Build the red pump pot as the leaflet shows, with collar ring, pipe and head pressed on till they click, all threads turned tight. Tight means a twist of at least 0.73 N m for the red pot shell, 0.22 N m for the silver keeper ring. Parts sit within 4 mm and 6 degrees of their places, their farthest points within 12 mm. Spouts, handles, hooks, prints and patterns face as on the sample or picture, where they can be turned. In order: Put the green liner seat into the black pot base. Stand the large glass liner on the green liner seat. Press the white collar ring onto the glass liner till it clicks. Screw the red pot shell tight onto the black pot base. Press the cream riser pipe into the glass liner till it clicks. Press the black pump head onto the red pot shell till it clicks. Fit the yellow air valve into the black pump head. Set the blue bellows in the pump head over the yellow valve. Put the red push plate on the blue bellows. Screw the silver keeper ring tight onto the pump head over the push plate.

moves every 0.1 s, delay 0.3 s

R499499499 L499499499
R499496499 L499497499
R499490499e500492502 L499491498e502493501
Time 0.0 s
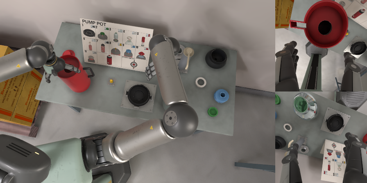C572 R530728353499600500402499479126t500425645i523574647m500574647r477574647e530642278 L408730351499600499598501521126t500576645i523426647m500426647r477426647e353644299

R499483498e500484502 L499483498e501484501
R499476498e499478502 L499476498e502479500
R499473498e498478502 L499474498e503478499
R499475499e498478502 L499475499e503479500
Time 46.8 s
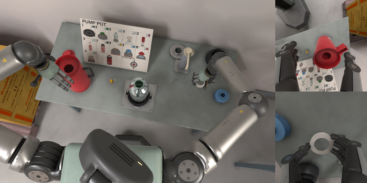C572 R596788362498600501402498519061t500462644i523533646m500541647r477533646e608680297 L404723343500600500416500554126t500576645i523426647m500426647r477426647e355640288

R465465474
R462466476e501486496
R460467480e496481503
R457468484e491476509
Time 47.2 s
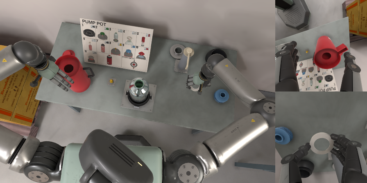C572 R583772350498600502402498519061t500462644i523533646m500541647r477533646e614673288 L403723343500600500416500554126t500576645i523426647m500426647r477426647e355640288

R455471487e487475514
R452471491e481473519
R451473494e477473522
R450475497e471470524
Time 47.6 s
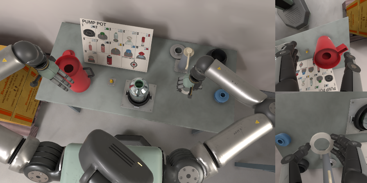C572 R565758342498600501402498519061t500462644i523533646m500541647r477533646e613665288 L403723343500600500416500554126t500576645i523426647m500426647r477426647e355639288

R450476500e468473525
R449478503e467478525
R449479505
R448480506
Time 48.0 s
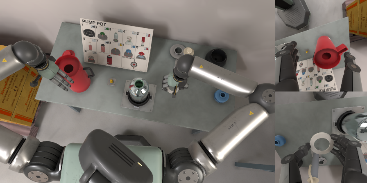C572 R544747340499600501402498519061t500462644i523533646m500541647r477533646e603653297 L403723343500600500416500554126t500576645i523426647m500426647r477426647e355640288

R449482505e459482520
R453485505501500501500e459478514
R459487504e463484512
R466493503e471494512
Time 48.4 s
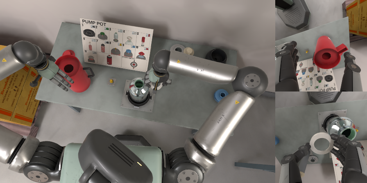C572 R524739342499600500402499519061t500462644i523533646m500541647r477533646e587645308 L403723343500600500416500554126t500576645i523426647m500426647r477426647e355639288

R475499502
R486504502
R494506501
hold
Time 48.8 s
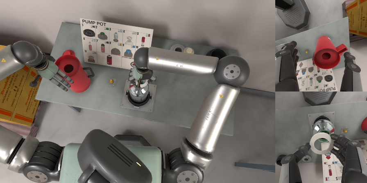C572 R504734344498600501402498519061t500462644i523533646m500541647r477533646e571638313 L403723343500600500416500554126t500576645i523426647m500426647r477426647e355639288

R501501498
hold
hold
hold
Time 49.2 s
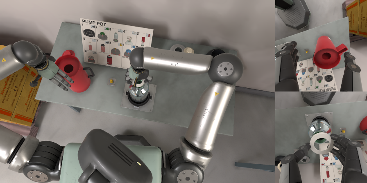C572 R501736344498600501402498519061t500462644i523533646m500541647r477533646e567639315 L403723343500600500416500554126t500576645i523426647m500426647r477426647e355639288

hold
R502500499
hold
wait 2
R503503497
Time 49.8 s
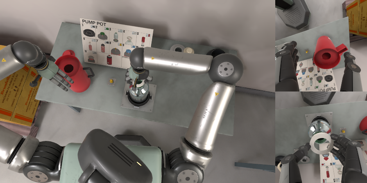C572 R501737344498600501402498519061t500462644i523533646m500541647r477533646e568639315 L403723343500600500416500554126t500576645i523426647m500426647r477426647e355639288

R504507496499500500500
R504511496498500501500
R503514498498500501500
R503513498
R502510498
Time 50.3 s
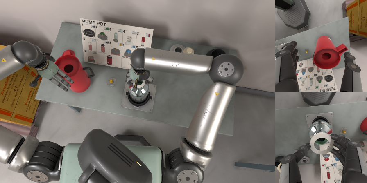C572 R502738344498600500402498519061t500462644i523533646m500541647r477533646e568640316 L403723343500600500416500554126t500576645i523426647m500426647r477426647e355639288

R501508498
R501508499
R501508499
R501508499
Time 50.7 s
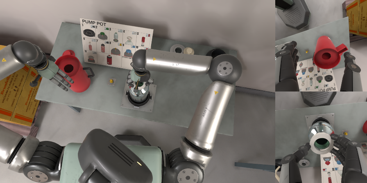C572 R503744343497600498402497519061t500462644i523533646m500541647r477533646e569644317 L403723343500600500416500554126t500576645i523426647m500426647r477426647e355639288

R502510498
R502512499
R502512499t500536489i500482497m500475496r500484497
hold
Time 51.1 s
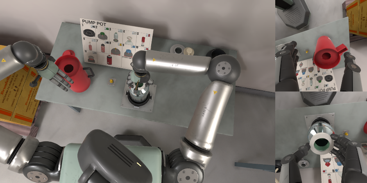C572 R502746343497600499402497519061t500462644i523533646m500541647r477533646e569646318 L403723342500600500416500554126t500576645i523426647m500426647r477426647e355639288

hold
R503509498
R502506498e497500501
R502502498
R502499498
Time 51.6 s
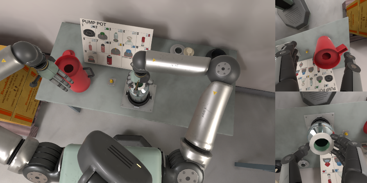C572 R502746343496600499402497519061t500462644i523533646m500540646r477533646e569646318 L403723342500600500416500554126t500576645i523426647m500426647r477426647e355639289

R502497498
R501495498
hold
hold
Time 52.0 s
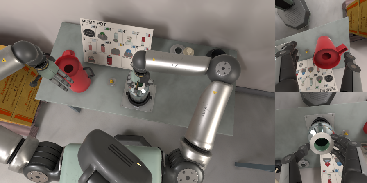C572 R502746343497600498402497519061t500462644i523533646m500541647r477533646e569645318 L403723343500600500416500554126t500576645i523426647m500426647r477426647e355640288

hold
R501498499
hold
hold
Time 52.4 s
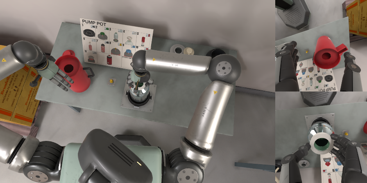C572 R503745343497600498402497519061t500463644i523534647m500541647r477533646e569644318 L403723343500600500416500554126t500576645i523426647m500426647r477426647e355639288

hold
R501502499t500519496i500491498m500487498r500491498
R501504499t500499500i500499500m500499500r500499500
Ri500501500m500501500r500501500
hold
Rt500501500i500501500m500501500r500501500
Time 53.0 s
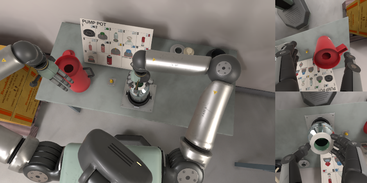C572 R503745343497600498402497519062t500462644i523534647m500541647r477533646e569645318 L403723343500600500416500554126t500576645i523426647m500426647r477426647e355639288

Rt500501500i500501500m500501500r500501500
Rt500496500i500506500m500505500r500505500
Rt500492500i500513500m500509500r500513500
Rt500490500i500513500r500514500
Rt500494501i500507500m500504500r500508501
Rm500500499
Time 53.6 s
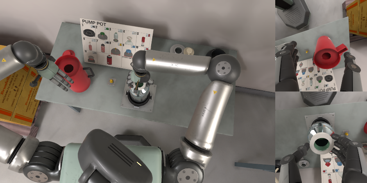C572 R503746343497600498402497519069t500458644i523538647m500545647r477537646e569645318 L403723343500600500416500554126t500576645i523426647m500426647r477426647e355639288

Rm500498500r500499500
R501495498m500498500
R501490498m500497500
R501483499
R500479499
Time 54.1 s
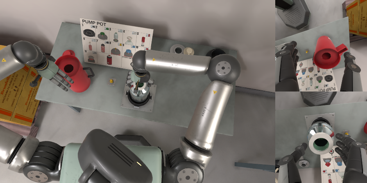C572 R503746343497600498402497519082t500451645i523548647m500550646r477548647e569645318 L403723343500600500416500554126t500576645i523426647m500426647r477426647e355639288

R501481499
R501487499
R501493499
hold
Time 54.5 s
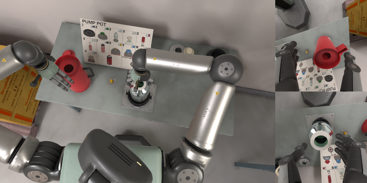C572 R503739343497600498402497519079t500451645i523548647m500547646r477547647e569642316 L403723343500600500416500554126t500576645i523426647m500426647r477426647e355639288

hold
hold
Lt500502499i500498499m500498499r500498499
Lt500509495i500491496m500491496r500491496
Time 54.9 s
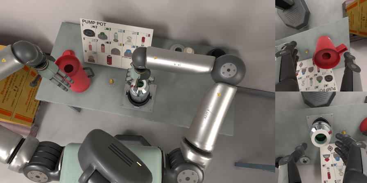C572 R503736343497600498402497519079t500451645i523548647m500547646r477547647e570640315 L403723343500600500416500554126t500576645i523426647m500426647r477426647e355639288

Lt500518488i500481489m500481489r500481489
Lt500524483i500476485m500476485r500476485
Lt500520483i500481486m500481486r500481486
Li500488491m500488491r500488491
Lt500507493
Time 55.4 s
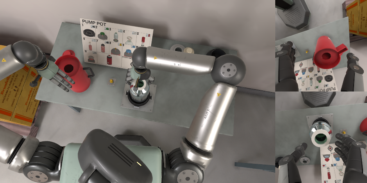C572 R503736343497600498402497519079t500451645i523548647m500547646r477547647e569640315 L403723343500600500416500554126t500586639i523414640m500414640r477414640e355639288

hold
hold
R505499498 L501500502500497500500t500497503i500504502m500504502r500504502
R510497498 L502501505500493500500t500493507i500508505m500508505r500508505
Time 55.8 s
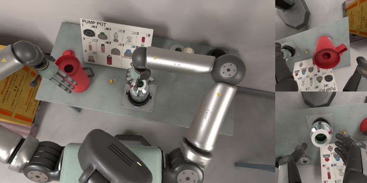C572 R503736343497600498402498519079t500451645i523548647m500547646r477547647e569640315 L403723343500600500416500554126t500602625i523398629m500398629r477398629e355639288

R517496497e512496492 L502502508500485500500t500490509i500511506m500511506r500511506
R524494496 L502503510500476499500t500488510i500511507m500511507r500511507
R533492494 L502504512500466499500t500493505i500504502m500504502r500504502
R540491493 L503504512500459500500t500498501e507501512
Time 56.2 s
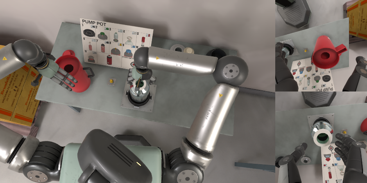C572 R505735343497600498402497519079t500451645i523548647m500547646r477547647e571640314 L403724345500600500412500547126t500599628i523403632m500403632r477403632e356639289

R545490492500500499500 L503504513500454500500t500498502i500502501m500502501r500502501e508500512
R547489492 L502504513501452500500t500496503i500503502m500503502r500503502e507503511
R549489492500500499500e529493470 L501505512500451499500t500484509i500509505m500509505r500509505e506505511
R549489492500500499500e525490468 L502504511500451499500t500498501i500501501m500501501r500501501e506505512
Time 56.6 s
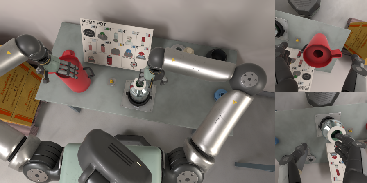C572 R520732341497600499402497519079t500451645i523548647m500547646r477547647e583639307 L404726350500600499400500495126t500591635i523410636m500410636r477410636e358641293

R548488492e524495469 L502504512500451499500t500494503i500502501m500502501r500502501e507505512
R547489492501500499500 L501505512500451500500t500506497i500498499m500498499r500498499e508503511
R546489493501500498500 L502505513500453500500i500499500m500499500r500499500e511497510
R542490494 L502504513500456500500e510497510
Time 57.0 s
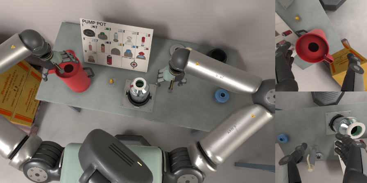C572 R541728338498600499402498519079t500451645i523548647m500547646r477547647e596636294 L404728356500600500429500429126t500584639i523414639m500414639r477414639e360642298

R534492494 L501504512501463499500t500502499e507503510
R527494495e508501486 L501505510501470499500e506505509
R518496496e502496490 L500505507500481500500
R511496498e500495494 L499504505500489500500
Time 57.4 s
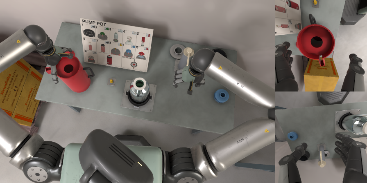C572 R560723336499600500402499519079t500451645i523548647m500547646r477547647e606638281 L405730362500600499490499400126t500588637i523413639m500413639r477413639e364642302

Re499497499 L500502502
R501499499
hold
hold
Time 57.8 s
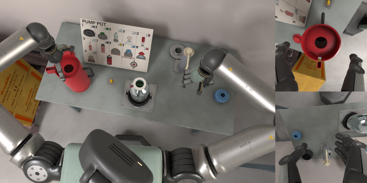C572 R568722335500600500402500519079t500451645i523548647m500547646r477547647e609638275 L405733365500600500516500401126t500589637i523413639m500413639r477413639e366643305

hold
hold
R499499498
R498499498
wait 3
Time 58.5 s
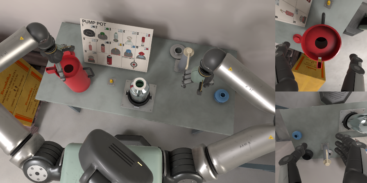C572 R568722335500600500402500519079t500451645i523548647m500547646r477547647e609638275 L405733366500600500516500401126t500589637i523413639m500413639r477413639e366644305

R500499499 L501503499
L503507499501500500500
L504513499502499500500
L503518499503499500500
L502519499
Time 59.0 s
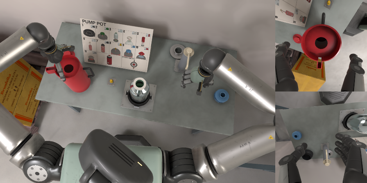C572 R567722335500600500402500519079t500451645i523548647m500547646r477547647e609638275 L406733366500600500516500401126t500589637i523413639m500413639r477413639e366644305

L501517500
L500513499
L500509499
hold
